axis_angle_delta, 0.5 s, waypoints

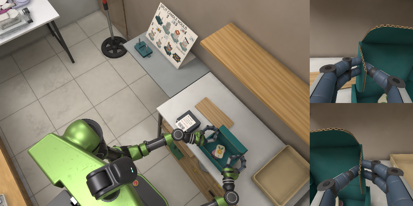R 634 -290 971, 100 7 -7, 7 -100 0, 0, tips 0 -8 143, 12 8 144, -12 8 144. L 664 -93 971, 94 -35 -7, -35 -94 0, 0, tips 0 9 144, 12 -7 144, -12 -7 144. Base. Camera 74 -147 2271, 32 31 -90, 70 -71 1

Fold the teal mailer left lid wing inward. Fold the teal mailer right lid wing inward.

right position: -0.2 0.4 -0.2; rotation: 0.01 0.04 1.00 1.2; thumb: 0.0 1.0 -0.4; index: 0.0 -0.9 -0.3; middle: 0.0 -0.6 -0.2
left position: -0.4 -0.2 -0.2; rotation: 0.01 0.09 -1.00 0.8; thumb: 0.0 -1.0 -0.5; index: 0.0 0.8 -0.4; middle: 0.0 0.7 -0.2
base: 0.0 0.0 0.0
